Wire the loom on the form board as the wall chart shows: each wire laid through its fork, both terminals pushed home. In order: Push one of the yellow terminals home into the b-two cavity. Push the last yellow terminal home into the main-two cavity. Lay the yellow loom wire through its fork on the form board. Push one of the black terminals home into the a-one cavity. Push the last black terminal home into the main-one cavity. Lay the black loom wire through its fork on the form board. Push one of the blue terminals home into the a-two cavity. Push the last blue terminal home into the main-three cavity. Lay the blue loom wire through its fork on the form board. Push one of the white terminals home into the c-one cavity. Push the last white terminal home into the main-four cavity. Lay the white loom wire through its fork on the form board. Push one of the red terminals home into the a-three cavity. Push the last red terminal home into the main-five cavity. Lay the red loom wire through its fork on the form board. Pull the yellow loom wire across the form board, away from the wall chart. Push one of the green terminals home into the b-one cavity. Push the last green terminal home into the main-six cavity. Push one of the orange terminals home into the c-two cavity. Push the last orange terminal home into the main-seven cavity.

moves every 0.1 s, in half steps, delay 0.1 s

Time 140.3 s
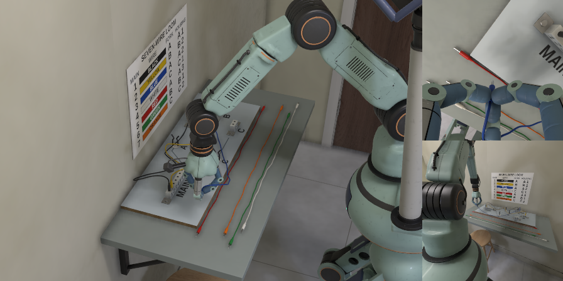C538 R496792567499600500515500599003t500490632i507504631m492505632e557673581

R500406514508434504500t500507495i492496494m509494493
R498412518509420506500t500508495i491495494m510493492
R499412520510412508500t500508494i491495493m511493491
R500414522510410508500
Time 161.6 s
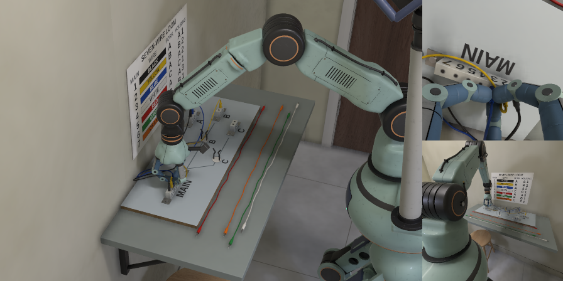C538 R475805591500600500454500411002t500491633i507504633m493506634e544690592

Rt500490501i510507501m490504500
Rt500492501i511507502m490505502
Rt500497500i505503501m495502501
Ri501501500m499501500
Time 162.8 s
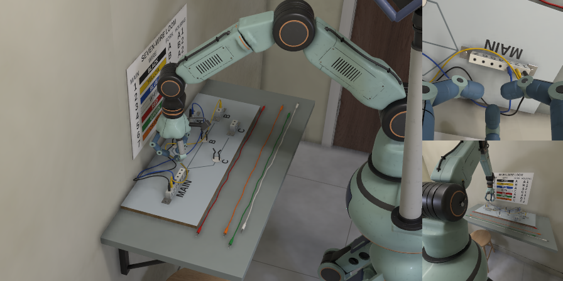C538 R476788601499600500440500420023t500480633i517509632m483510632e550682596

R504500551500582500500
R504500548500584500500
R503500549502586499500
R503500554502582499500
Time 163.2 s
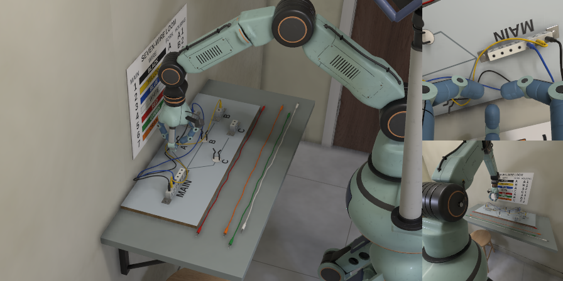C538 R476787612500600500404500470023t500480633i517509632m483509632e551682601

R504502558500576500500
R506500571501556502500
R507500580501536502500
R503500554500518500500
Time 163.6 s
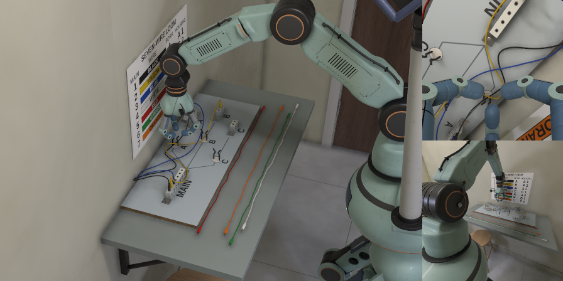C538 R477787625500600500403500525023t500480633i517509632m483509632e551684607

R500500517
hold
hold
R520532511502524499500
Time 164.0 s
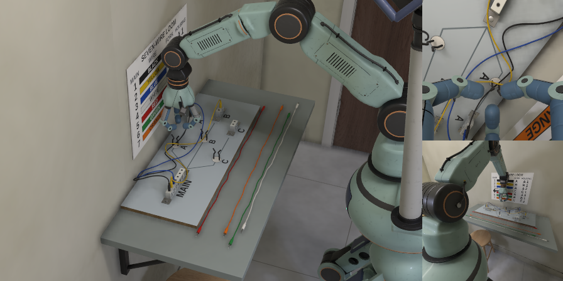C538 R477787632500600500405500532023t500480633i517509632m483509632e551685611

R538564520502546499500
R537576518500544500500
R526574513501532502500
R515570507500516500500
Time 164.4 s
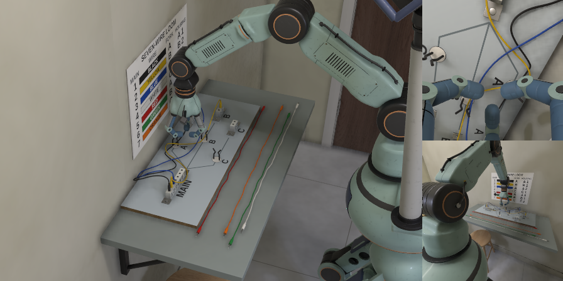C538 R483799635500600500416500555023t500480633i517509632m483509632e550687613

R504564502
R500552500
R500538500501500502500
R500522500
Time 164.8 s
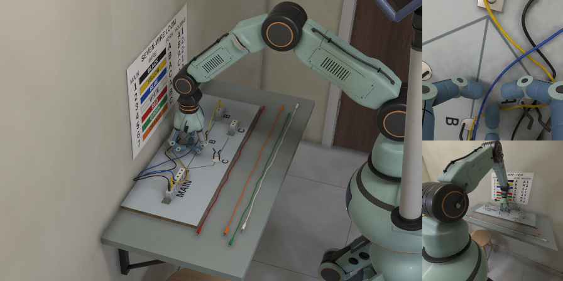C538 R485812636501600500421501561023t500480633i517509632m483509632e547694615

hold
hold
Rt500504501i496498501m504498501
hold
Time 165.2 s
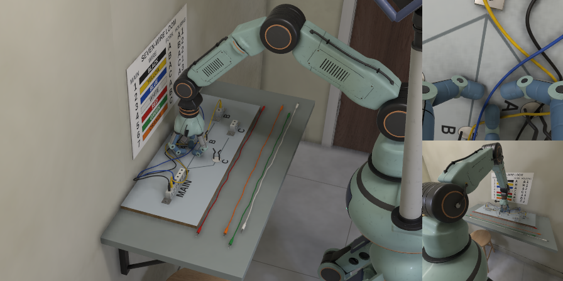C538 R485815636500600500421500561022t500481632i516509632m483509632e546695615

Rt500504500m504498500
Rt500504500i496498500m504498500
Rt500504500i496498500m504498500
Rt500504500i496498500m504498500
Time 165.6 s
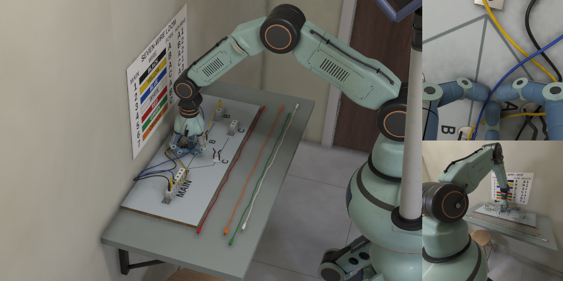C538 R485815636500600500421500561011t500487632i512506632m488506632e546695615

Rt500504500i496498500m504498500
Rt500504501i496498501m504498501
Rt500504501i496498501m504498501
Rt500505500i496498500m504498500
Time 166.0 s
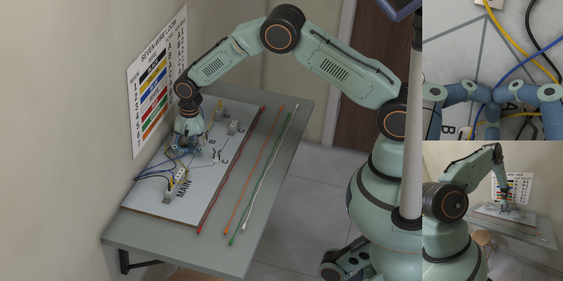C538 R485815636500600500421499561002t500491633i508504633m492504633e546695615

Rt500505499i495497499m505497499
Rt500501499i498499499m502499499
Rt500504497i495497496m505497496
Rt500505496i493496495m507496495
R501490502
R501462504
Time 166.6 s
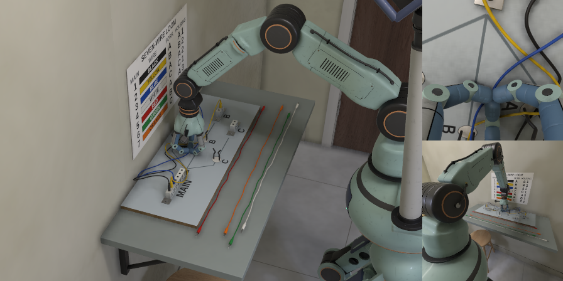C538 R485814636500600500421499561000t500492633i507504633m493504633e546695615

R499438506
R502430506
R494436502500496500500
R482448495502488503500
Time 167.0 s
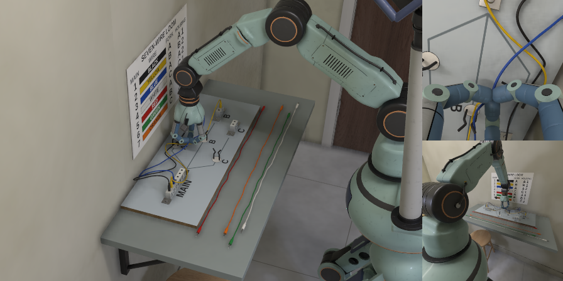C538 R485803638499600500421499561000t500492633i507504634m493504633e550688615

R467466484506478508500
R448484470506466513500
R440502466506464513500
R445516470505470511500
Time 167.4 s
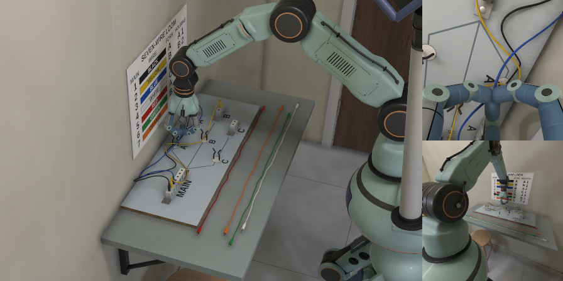C538 R478795634493600503412493547000t500492633i507504634m493504633e551685611

R456524475504480509500
R466534480
R478530486
R489516495
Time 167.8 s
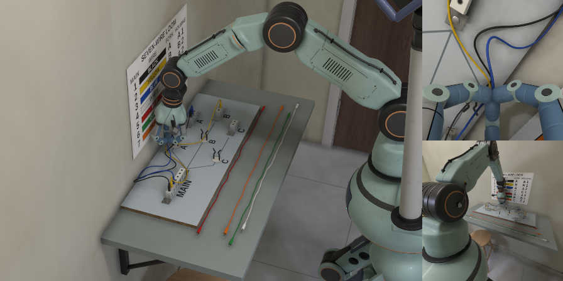C538 R467800628487599504406486532000t500492633i507504634m493504633e546691608

hold
hold
hold
R499514498
